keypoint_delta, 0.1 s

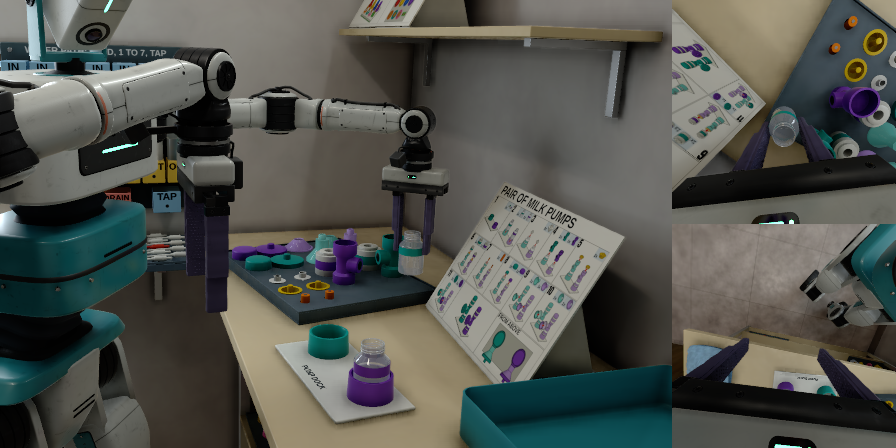R -155 302 861, 0 100 0, -35 0 94, 128. L 172 411 1440, 1 100 0, -92 1 39, 51. Base. Camera 529, 1 25 97, 100 -3 0

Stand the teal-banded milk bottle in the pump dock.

R500500500 L480494462508499506486501495 B500500500
